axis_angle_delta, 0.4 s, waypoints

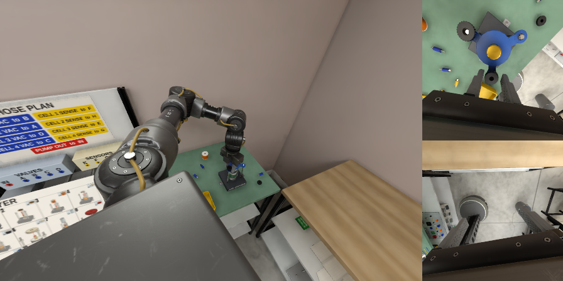R 422 -473 1319, 0 0 -100, 0 -100 0, 110. L 446 409 1031, 0 0 -100, 17 -99 0, 36. Head 56 41. Camera 98 69 1633, 42 63 -65, 83 -56 0

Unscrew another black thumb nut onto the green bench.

right position: 0.0 0.1 0.0
left position: -0.1 0.1 0.0; rotation: 0.00 0.00 -1.00 42.8
